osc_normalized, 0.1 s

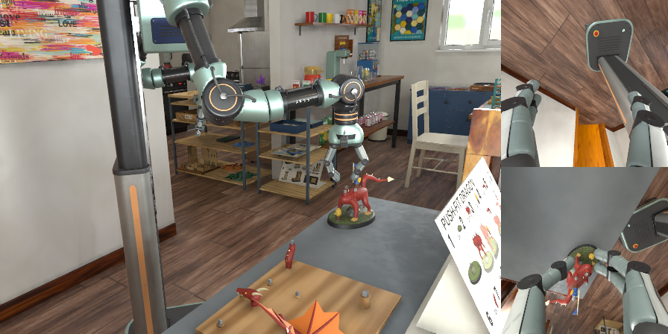R 469 -369 974, 6 5 -100, -90 44 -3, 28, tips 0 -23 145, 12 22 146, -12 22 146. L 134 248 1007, -23 -1 -97, -15 -99 5, 126, tips 0 75 145, 12 -74 147, -12 -74 147. Base. Camera -5 -1337 1323, 20 94 -29, 97 -22 -3

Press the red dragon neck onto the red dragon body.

[-0.123, -0.121, -0.030, -0.019, 0.002, -0.038, 0.56, 0.000, 0.000, 0.000, 0.000, 0.000, 0.000, 0.000, 0.000, 0.000, 0.000, 0.000, 0.000, 0.000, 0.000, 0.000, -1.00, 0.000, 0.000, 0.000, 0.000, 0.000, 0.000, 0.000, 0.000, 0.000, 0.000, 0.000, 0.000]
